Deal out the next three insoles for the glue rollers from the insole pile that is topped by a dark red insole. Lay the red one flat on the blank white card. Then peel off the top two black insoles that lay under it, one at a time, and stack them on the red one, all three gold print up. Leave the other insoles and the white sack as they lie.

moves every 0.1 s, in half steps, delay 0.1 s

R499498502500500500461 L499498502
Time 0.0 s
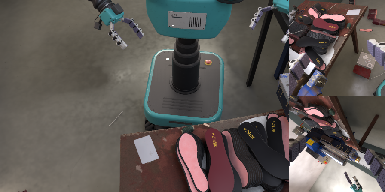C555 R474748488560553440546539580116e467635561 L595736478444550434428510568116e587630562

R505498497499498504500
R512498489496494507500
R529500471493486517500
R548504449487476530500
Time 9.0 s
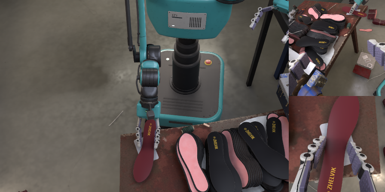C555 R484800407493581442401500513048e489676508 L595736478444550434428510568116e587630563

hold
R499498502
hold
hold
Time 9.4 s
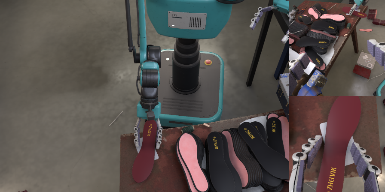C555 R484801407493581442401500513077e489676508 L595736478444550434428510568116e587630563

hold
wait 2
R499486502
R501470502
R506442502
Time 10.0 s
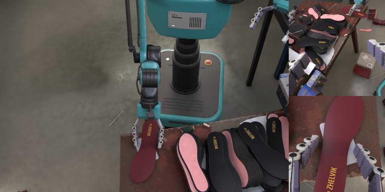C555 R484799407493581442401500513076e489675508 L595736478444550434428510568116e587630563

R515420500
R544406498500496500500
R576406495500494500494
R609422492500492500500
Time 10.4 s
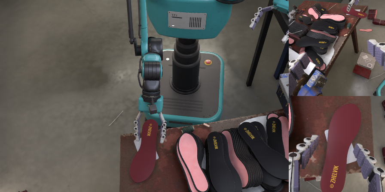C555 R490786406493582442401500512076e491666514 L595736478444550434428510568116e587630563

R628442489500490500500
R639462488498490499500
R643474487498488499500
R645484489498488499500
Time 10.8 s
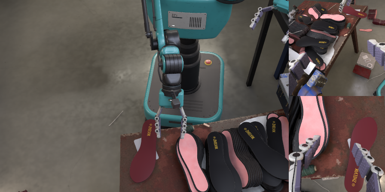C555 R511779404496582442400500506070e501663517 L595736478444550434428510568116e587630563

R645490489500488500500
R638494490500490500500
R626496490
R598496493498496499500
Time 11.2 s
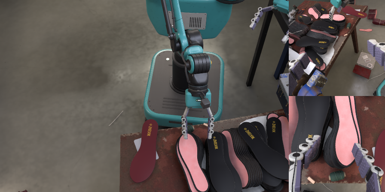C555 R534778402499582442400499501070e510666517 L595736478444550434428510568116e587630563

R568496496
R537496500
hold
R504496501
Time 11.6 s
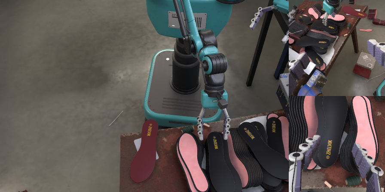C555 R543778401499581442400499500070e514668517 L595736478444550434428510568116e587630563

hold
hold
R498500491
R500502477
R505510454501498498500
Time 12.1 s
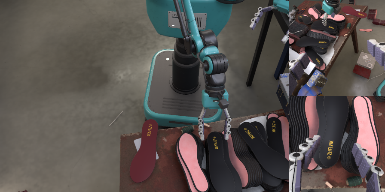C555 R543778400500581442400500500070e514669516 L595736478444550434428510568116e587630563

R508516436
R508524427
R509530432498498499500
R506534452498498499500
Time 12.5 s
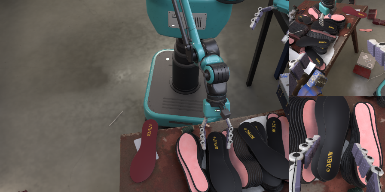C555 R545781390501582442400500499070e515679510 L595736478444550434428510568116e587630563

R504536472
R499530487
R499520496
R498510499
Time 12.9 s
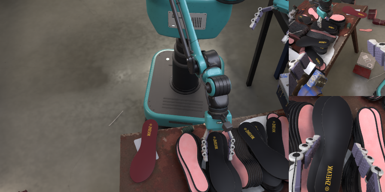C555 R546788384501581442400500498070e516686508 L595736478444550434428510568116e586630563

R499504502
hold
hold
R498496501500500500471
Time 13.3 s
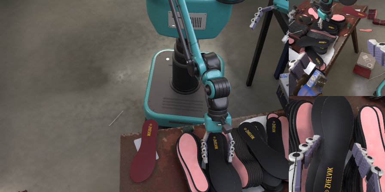C555 R546789384501581442400500498070e516687507 L595736478444550434428510568116e587630563

hold
hold
hold
R499496504
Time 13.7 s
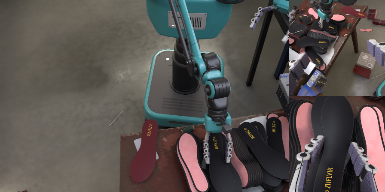C555 R546789384501581442400500498054e516687507 L595736478444550434428510568116e587630563

hold
hold
R499490502
R499484502
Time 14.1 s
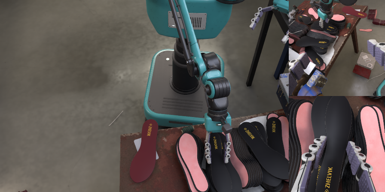C555 R546789384501581442400500498044e516687507 L595736478444550434428510568116e587630563

R498470501
R498458501
R498452501
R499454502
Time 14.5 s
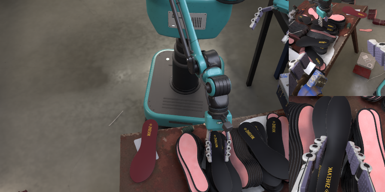C555 R546784384501581442400500498043e515683509 L595736478444550434428510568116e587630563

R499466502
hold
hold
hold
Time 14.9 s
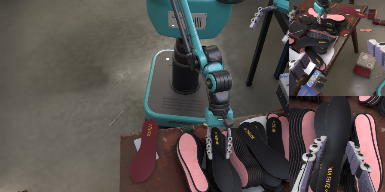C555 R546780384501581442400500498043e515681509 L595736478444550434428510568116e587630563

hold
R488496507
R474496511
R449494519500502500500
R426494525500504500500
R403492535500508500500
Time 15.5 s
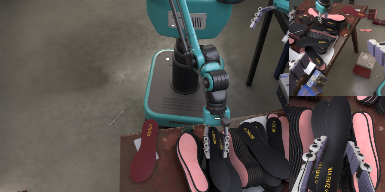C555 R541780386501581442400500499043e512678510 L595736478444550434428510568116e587630563

R382494541500512500500
R370492546500516500500
R366494547500518500500
R366496547502520501500
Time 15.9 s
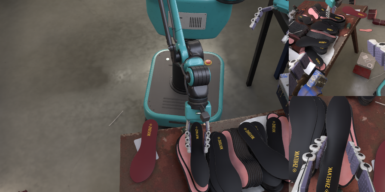C555 R522779392497581441400500505043e504670513 L595736478444550434428510568116e587630563

R366500547502520501500
R366506547502520501500
R366514545500518500500
R373528543500514500500
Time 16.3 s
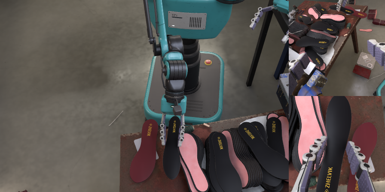C555 R501780399491581443401500516043e496665515 L595736478444550434428510568116e587630563

R387544540500512500500
R412560531
R441570523
R469570512
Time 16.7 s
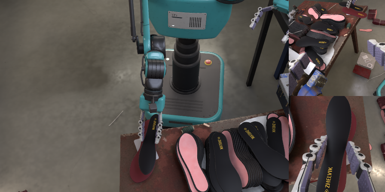C555 R483788405488581443402501522043e490668512 L595736478444550434428510568116e587630563

R486562506
R497546503
R499530502
hold
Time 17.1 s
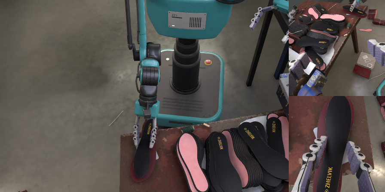C555 R481798406487581443403501522043e489675508 L595736478444550434428510568116e587630563

R499504502500500500525
R499500502
hold
hold
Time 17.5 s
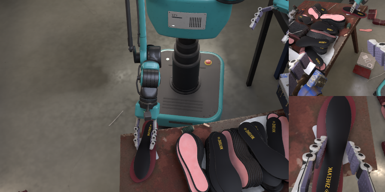C555 R481800406487581443403500522051e489676508 L595736478444550434428510568116e587630563

hold
hold
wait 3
R499484502
R501470502
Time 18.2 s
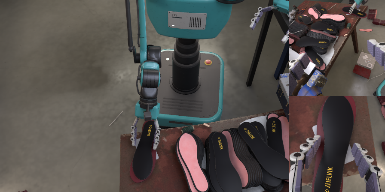C555 R481800406487581443403500522069e489676508 L595736478444550434428510568116e587630563

R510442501
R527420499
R559412498500496500500
R593416495500490500500
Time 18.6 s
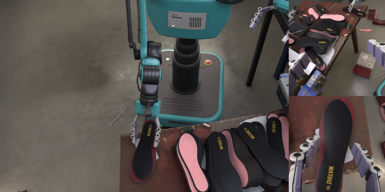C555 R483791406488581443403501522069e491668512 L595736478444550434428510568116e587630563

R621434493499486502500
R638452492499482502500
R644468491500480500500
R648480491498480499500
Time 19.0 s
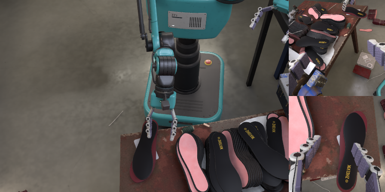C555 R502781405491582443401499515069e499664516 L595736478444550434428510568116e587630563

R648488491499480498500
R648494492498482499500
R640496492498484499500
R629496493500486500500
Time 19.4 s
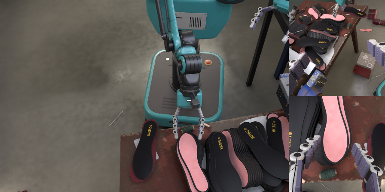C555 R527779403497581442400500504069e509666517 L595736478444550434428510568116e587630563

R601496496
R570496497
R537496500
hold
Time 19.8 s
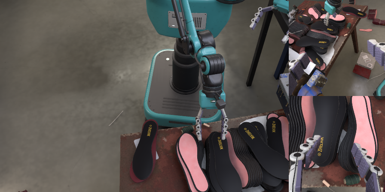C555 R543779401500582442400499499069e515669517 L595736478444550434428510568116e587630563

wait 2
R498496501
hold
R499496496
R504498485
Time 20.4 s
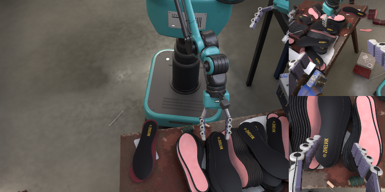C555 R545779401500582442400500499069e515669517 L595736478444550434428510568116e587630563

R512504464498498499500
R521510442498494499500
R525516426498492499500
R526522422
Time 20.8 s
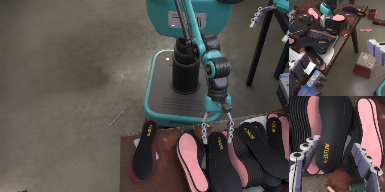C555 R547780395501581442400500497069e516675513 L595736478444550434428510568116e587630563

R522530438501496498500
R515538461
R507536481
R502530494498498499500
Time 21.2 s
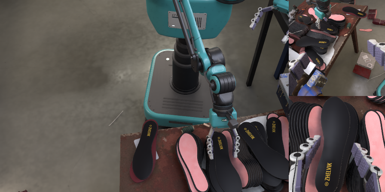C555 R550786385503582443400500495069e517686508 L595736478444550434428510568116e586630563

R500518500
hold
R499502502
hold
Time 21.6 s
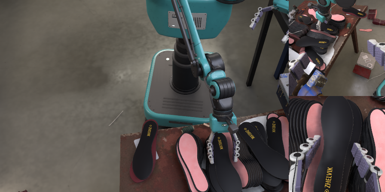C555 R551790384503581442400500494069e517688507 L595736478444550434428510568116e587630563

R498498501500500500473
hold
hold
hold
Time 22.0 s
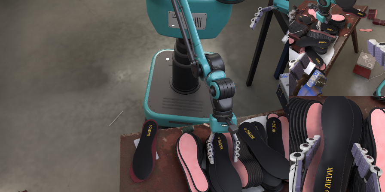C555 R551790384503581442400500494063e517689507 L595736478444550434428510568116e587630563

hold
hold
R499496502
R499490502
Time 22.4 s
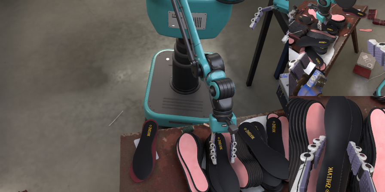C555 R550790384503581442400500494046e517689507 L595736478444550434428510568116e587630563

R499482502
R499466502
R499454504500500500497
R499446504
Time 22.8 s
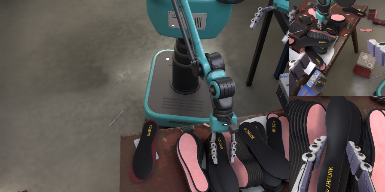C555 R551787384503581442400500494044e517686508 L595736478444550434428510568116e587630563

R499448504
R498462501
hold
hold
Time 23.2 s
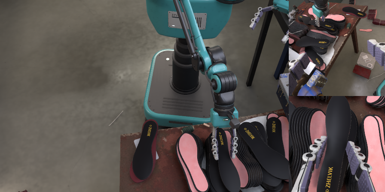C555 R551780385503582442400500494043e517682510 L595736478444550434428510568116e587630563

hold
hold
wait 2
R488496505
R474496509
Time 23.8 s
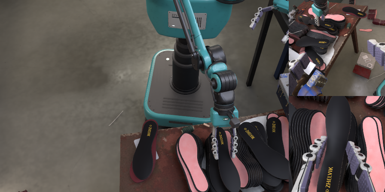C555 R550780384503582442400500494043e516682510 L595736478444550434428510568116e587630563

R447494518498502499500
R422494525498506499500
R394494534500510500500
R376494541500514500500
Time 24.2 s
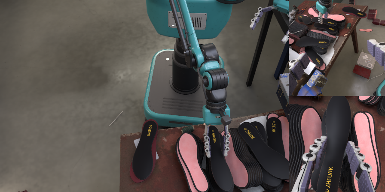C555 R540780388502581441400500497043e512677511 L595736478444550434428510568116e587630563

R365492544502518501500
R360492545500520500500
R360494545500522500500
R360498545500522500500
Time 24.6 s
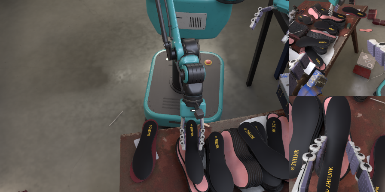C555 R518779395496581441400500507043e504669513 L595736478444550434428510568116e587630563

R360504545502522501500
R360510545502520501500
R367524543502518501500
R376538541500514500500
